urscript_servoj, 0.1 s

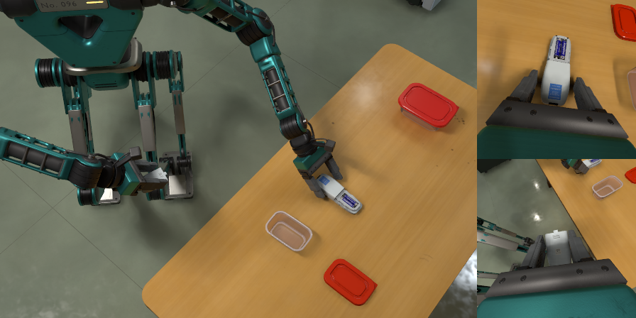R joints 79 7 -108 78 -52 42 -70, 378 144 208, -31 64 -70, 90 44 0, 46. L joints -21 40 8 76 6 -28 -125, 339 613 19, 53 47 -71, 67 -75 0, 72. Torso joints 7. Camera 1059 308 1367, -52 3 -85, 8 100 -1
servoj([1.3770, 0.1300, -1.8853, 1.3621, -0.9007, 0.7325, -1.2223]) # right
rq_move(129) # right
servoj([-0.3678, 0.7061, 0.1424, 1.3256, 0.1084, -0.4852, -2.1879]) # left
rq_move(60) # left
set_torso([0.007])

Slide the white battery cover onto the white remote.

rq_move(156) # right
rq_move(169) # left
